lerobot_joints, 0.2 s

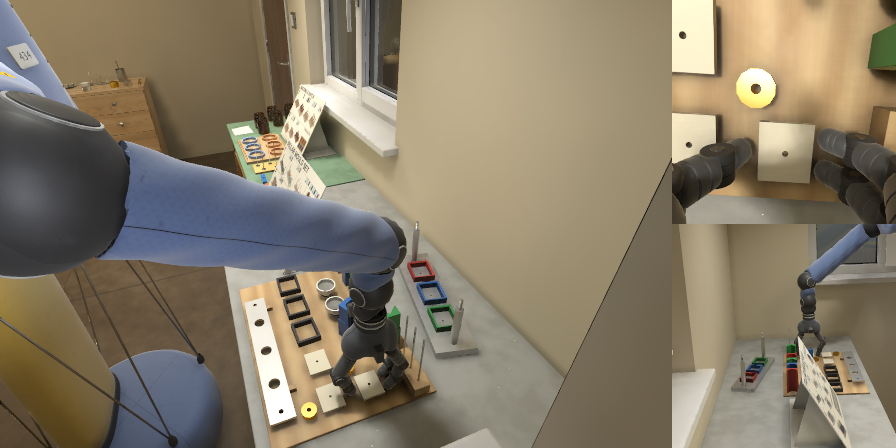R joints 75 64 -110 89 -57 -6 115, 664 -581 770, -1 0 -100, 100 -1 -1, 56, tips 0 -40 176, 15 39 178, -15 39 178. Torso joints 847. Base. Camera 462 -1011 1471, 27 79 -54, 94 -34 -4
{"j1.pos": 75.3, "j2.pos": 63.6, "j3.pos": -109.9, "j4.pos": 89.1, "j5.pos": -57.1, "j6.pos": -6.2, "j7.pos": 115.3, "grip.pos": 37, "thumb_x.pos": 0.0, "thumb_y.pos": -40.2, "thumb_z.pos": 176.5, "index_x.pos": 15.2, "index_y.pos": 38.5, "index_z.pos": 177.8, "middle_x.pos": -15.2, "middle_y.pos": 38.5, "middle_z.pos": 177.8, "t1.pos": 847.3, "forward.pos": 0.0, "left.pos": 0.0, "turn_left.pos": 0.0}

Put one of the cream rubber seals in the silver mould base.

{"j1.pos": 75.3, "j2.pos": 63.6, "j3.pos": -109.9, "j4.pos": 89.1, "j5.pos": -57.1, "j6.pos": -6.3, "j7.pos": 115.3, "grip.pos": 30, "thumb_x.pos": 0.0, "thumb_y.pos": -35.2, "thumb_z.pos": 176.5, "index_x.pos": 15.2, "index_y.pos": 33.5, "index_z.pos": 177.8, "middle_x.pos": -15.2, "middle_y.pos": 33.5, "middle_z.pos": 177.8, "t1.pos": 847.4, "forward.pos": 0.0, "left.pos": 0.0, "turn_left.pos": 0.0}
